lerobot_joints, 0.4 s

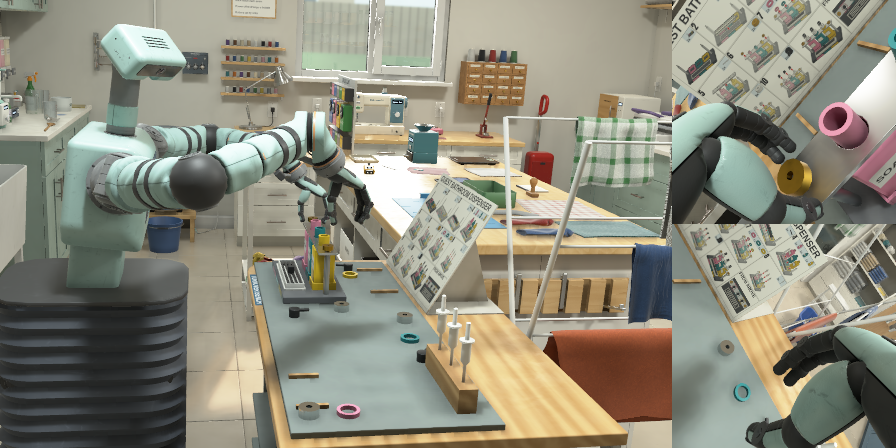R joints 77 87 -50 115 110 -80 54, 495 -263 275, 0 0 -100, 94 34 0, 45, tips 13 10 104, 20 68 105, 5 68 105. L joints 63 75 -51 119 83 -83 80, 507 242 152, -2 0 -100, -100 10 2, 43, tips 13 -10 104, 20 -66 105, 5 -66 105. Torso joints 249. Base. Camera 198 -1735 631, 18 95 -24, 98 -17 5
{"right_j1.pos": 77.2, "right_j2.pos": 87.1, "right_j3.pos": -49.6, "right_j4.pos": 115.1, "right_j5.pos": 109.8, "right_j6.pos": -80.0, "right_j7.pos": 53.8, "right_grip.pos": 56, "right_thumb_x.pos": 12.6, "right_thumb_y.pos": 10.4, "right_thumb_z.pos": 104.1, "right_index_x.pos": 20.0, "right_index_y.pos": 67.7, "right_index_z.pos": 104.8, "right_middle_x.pos": 5.0, "right_middle_y.pos": 67.8, "right_middle_z.pos": 105.5, "left_j1.pos": 63.2, "left_j2.pos": 75.3, "left_j3.pos": -51.5, "left_j4.pos": 119.0, "left_j5.pos": 83.3, "left_j6.pos": -82.8, "left_j7.pos": 80.2, "left_grip.pos": 53, "left_thumb_x.pos": 13.4, "left_thumb_y.pos": -10.3, "left_thumb_z.pos": 104.1, "left_index_x.pos": 20.2, "left_index_y.pos": -65.7, "left_index_z.pos": 105.4, "left_middle_x.pos": 5.0, "left_middle_y.pos": -65.6, "left_middle_z.pos": 104.8, "t1.pos": 249.0, "forward.pos": 0.0, "left.pos": 0.0, "turn_left.pos": 0.0}

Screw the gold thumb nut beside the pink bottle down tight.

{"right_j1.pos": 77.2, "right_j2.pos": 87.1, "right_j3.pos": -49.6, "right_j4.pos": 115.2, "right_j5.pos": 109.8, "right_j6.pos": -80.0, "right_j7.pos": 53.8, "right_grip.pos": 55, "right_thumb_x.pos": 12.6, "right_thumb_y.pos": 10.4, "right_thumb_z.pos": 104.1, "right_index_x.pos": 20.1, "right_index_y.pos": 68.0, "right_index_z.pos": 104.8, "right_middle_x.pos": 5.0, "right_middle_y.pos": 67.7, "right_middle_z.pos": 105.5, "left_j1.pos": 63.2, "left_j2.pos": 75.3, "left_j3.pos": -51.5, "left_j4.pos": 119.0, "left_j5.pos": 83.3, "left_j6.pos": -82.8, "left_j7.pos": 80.2, "left_grip.pos": 81, "left_thumb_x.pos": 12.4, "left_thumb_y.pos": -0.3, "left_thumb_z.pos": 104.1, "left_index_x.pos": 20.2, "left_index_y.pos": -78.1, "left_index_z.pos": 105.4, "left_middle_x.pos": 5.0, "left_middle_y.pos": -77.6, "left_middle_z.pos": 105.7, "t1.pos": 249.0, "forward.pos": 0.0, "left.pos": -0.1, "turn_left.pos": 0.0}
